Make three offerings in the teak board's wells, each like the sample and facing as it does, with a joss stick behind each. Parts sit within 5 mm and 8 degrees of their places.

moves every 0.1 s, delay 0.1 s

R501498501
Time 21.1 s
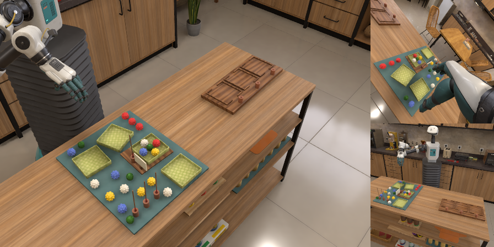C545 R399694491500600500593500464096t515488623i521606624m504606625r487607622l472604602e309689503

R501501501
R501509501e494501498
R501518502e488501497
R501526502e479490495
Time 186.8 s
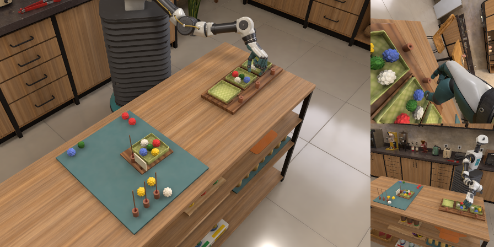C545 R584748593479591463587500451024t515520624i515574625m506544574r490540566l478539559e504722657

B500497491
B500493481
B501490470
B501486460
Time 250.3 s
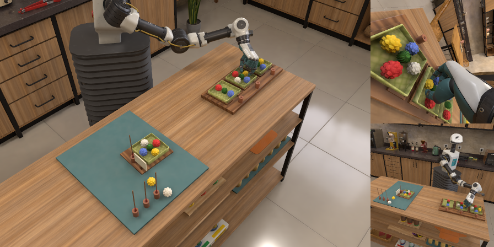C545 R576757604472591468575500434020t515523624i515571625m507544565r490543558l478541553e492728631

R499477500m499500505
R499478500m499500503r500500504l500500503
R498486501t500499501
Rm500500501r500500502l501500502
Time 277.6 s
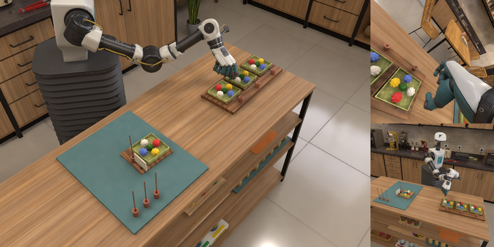C545 R542731559489599488574500432030t516516609i516578609m507544574r490540566l479539559e461724585

R474489453490502509500t501504499i501495500
R474489453490502509500t501500500i501495500
R474489453491502509500t500499500
R474490452491501509500t500501500i500497500
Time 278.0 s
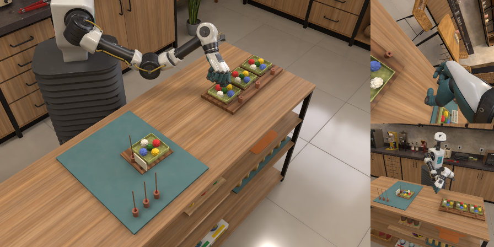C545 R531727538476594475572499430018t517524606i517569608m507544574r490540566l479539559e460726574

R474491452490501510500t500503500
R475491453490502510500t500501500
R475491453491502509500t500503499i500496499m500500498r500501498l500500498
R474493453491502509500t500501500i500499500m499500500r500501500l500499500
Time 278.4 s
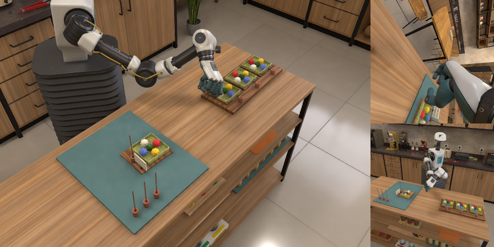C545 R521723517463585463570500429015t517525606i517567608m507544574r490540566l479539559e458727561

R473493451490502509500t500503499i500497499m500500498r500500498l500500499
R474494452490502510500t501501500i500502500m500500501r500500501l500500501
R474495452491501509500
R474496452491501509500t500499501
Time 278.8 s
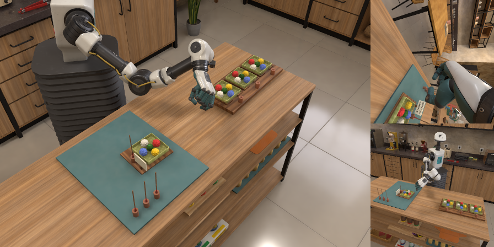C545 R510721497451574454568500427011t517528606i518564607m506544573r490540565l479539559e452727547

R474497451491502510500
R474497452491502510500
R473498452491502510500
R473498451491501510500
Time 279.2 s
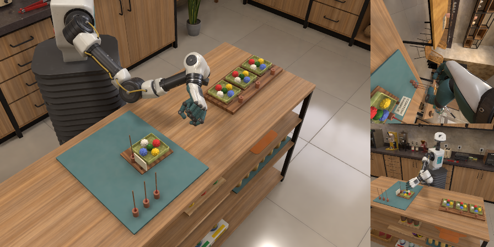C545 R499719476441561447567500425013t517527606i518566607m506544574r490541566l479539559e445727534

R474499451491501509500
R473499451491502509500
R473500451491502510500
R473500451491501510500
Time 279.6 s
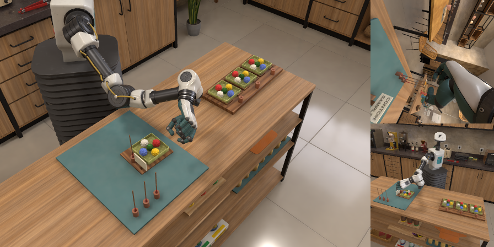C545 R488719455432545442565500424013t517527606i518566607m506544574r490541566l479539559e435725522

R474501453492501509500
R475502456492501509500
R479505463493501508500
R486511476495500505500
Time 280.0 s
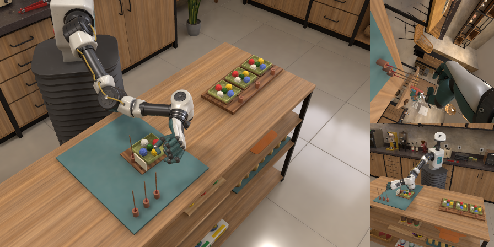C545 R477720434425528440563500422013t517527606i518566607m506544574r490541566l479539559e428721514

R492515489498500502500
R496512497499500501500
R498506500
R499502501
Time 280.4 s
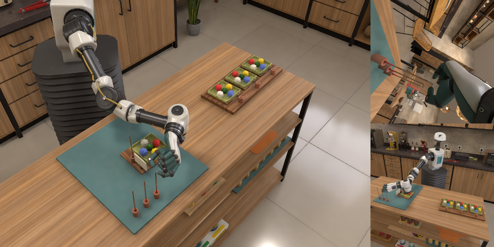C545 R474725427424521439562500422013t517527606i518566607m506544574r490541566l479539559e427721514

hold
hold
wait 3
R498498503
hold
